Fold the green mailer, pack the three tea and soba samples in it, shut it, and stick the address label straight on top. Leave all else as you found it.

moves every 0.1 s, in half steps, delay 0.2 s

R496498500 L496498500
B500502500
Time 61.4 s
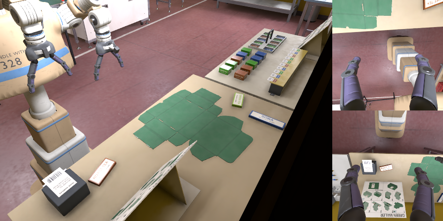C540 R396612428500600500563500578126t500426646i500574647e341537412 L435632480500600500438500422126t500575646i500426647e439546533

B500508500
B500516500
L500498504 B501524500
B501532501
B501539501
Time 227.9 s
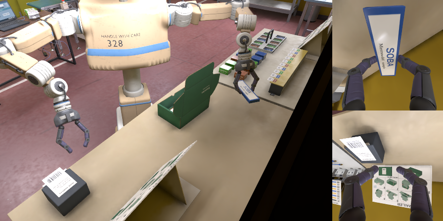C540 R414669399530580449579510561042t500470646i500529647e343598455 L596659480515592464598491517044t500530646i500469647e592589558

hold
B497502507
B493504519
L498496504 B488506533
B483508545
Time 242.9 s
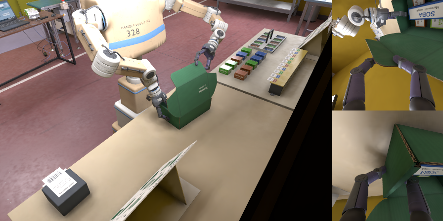C540 R503699475542588480561489578004t500491645i500511646e440608455 L542645510454533418562579497029t500521646i500475647e570616624

L496538498482498419500t500491497i500517495
L501538494488498417500t500489496i500519494
L507534487492498416500
L511528485496498420500t500491497i500518494
L507518491501498446500t500493498i500514496
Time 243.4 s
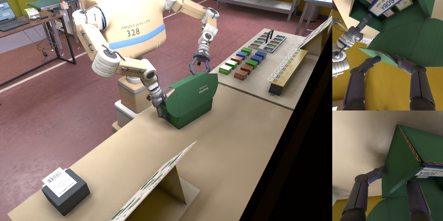C540 R503699476542588480561489578004t500491645i500511646e440608455 L542655510480541411598518487025t500519645i500477646e568620627

Lt500496499i500508498
Lt500498500i500503500
Lt500499500i500500501
Lt500499500i500499501
Lt500501500i500498501
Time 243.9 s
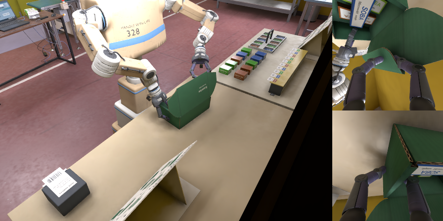C540 R503699475542588480561489578004t500491645i500511646e440608455 L544659508494544411598488487019t500518645i500482645e567623624

R498496502t500509496i500486494 L496492498499498510500
Rt500501499i500498499 L496480500500494544500t500499500i500501500
Rt500498500i500502500 L496470504503492572500t500499500i500500499e509480507
Rt500497500i500504500 L500464502508492584500t500501499i500498499
Rt500492500i500508500 L504464500512494581500t500505500i500496500
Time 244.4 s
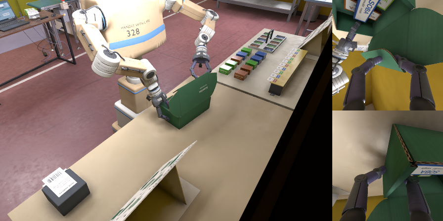C540 R503699476542588480561489578007t500488646i500512646e440608455 L543655508484542411598516490025t500521646i500480646e568621626

Rt500483500i500516500 L510464501515494573500t500506500i500494501
Rt500486500i500512500 L519470510513498555500i500493501
Rt500493500 L535478527504504526500i500496501
L546488544496508498500i500499500
L553492553490510481500i500501500
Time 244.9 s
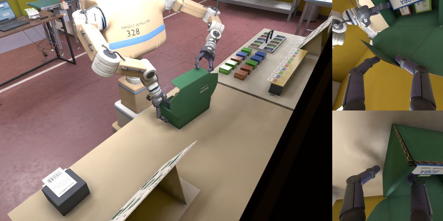C540 R503699476542588480561489578036t500472646i500525646e440608455 L548648511465537414575566497038t500527646i500473646e569617628

R498482502 L556498559489512469500i500501500
R498442500i500502501 L558508565488508455500
R496412496500498500500i500501500e501440488 L558514565485508445500
R489410493498492498500 L550516558484512441500
R483426486498484496500 L540516544484520439500
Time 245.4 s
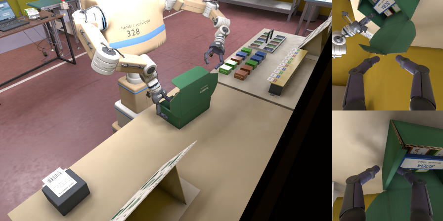C540 R503689476543588480561488579038t500473646i500527647e439602453 L564649527470538413591537484037t500527646i500473646e568610642

R473452474497472494500 L526514524482528439500
R467468465495460490500 L517510508482536435500
R462476463493456487500 L510508503482540437500
R460476464491458485500 L509508505480542438500
R460476464490458483500 L511508507478542438500
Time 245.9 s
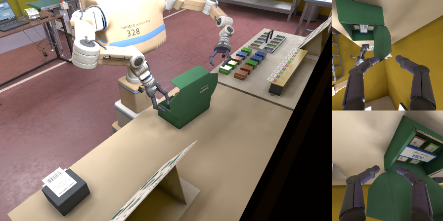C540 R498677470551585488540489591038t500473646i500527646e425595446 L571653533469540414591485461037t500527646i500473646e568608644

R462476463490458481500 L511510507476542438500
R462476461488458479500 L511510505474544438500
R468478461488458479500 L512510501479538450500
R482480462492458479500 L510510495489524473500
R500482462498458478500 L507512487502510502500
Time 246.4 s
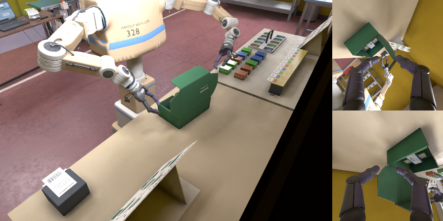C540 R488671460566575503502495600038t500473646i500527646e394596445 L574656535460542419547434442037t500527646i500473646e570607639

R520484462504456478500e516500496 L506514479519492532500
R533484463510456475500e547504489 L503514474533480553500
R538482460512456475500 L503514470540474562500
R539482462511456473500 L501512470540474562500
R539482462511458471500 L501514472540474560500
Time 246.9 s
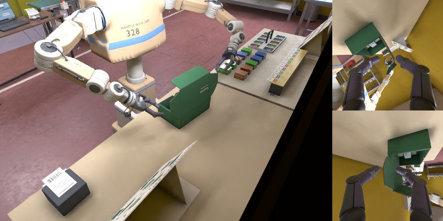C540 R494666449574558535459497591038t500473646i500527646e394597445 L576661529451543424565459436037t500527646i500473646e572608623

R531484469509466473500 L500510476535478551500
R517490486505482485500 L499504488521488526500
L496498498507496507500
R496496504
hold
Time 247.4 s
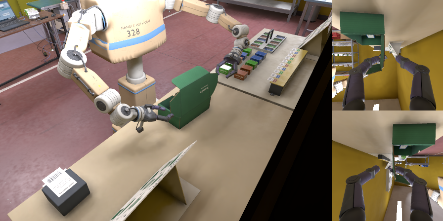C540 R500664443571542556438500578038t500473646i500527646e411603445 L577663523447543427581500442037t500527646i500473646e572610612

L498498502
hold
R502498502
hold
R500496504
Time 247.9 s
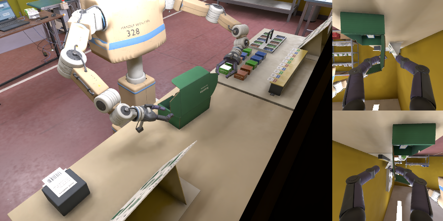C540 R500664443571543556438500578038t500473646i500527646e411603445 L577663523447543426581500442037t500527646i500473646e572610612

hold
hold
R499498528500504500500t500503500i500497500 L481498492500502500500t500497500i500503500
R505498554500506500500t500505500i500496500 L462498480500506500500t500496500i500504500
R522498562t500505500i500496500 L448496463t500496500i500504500
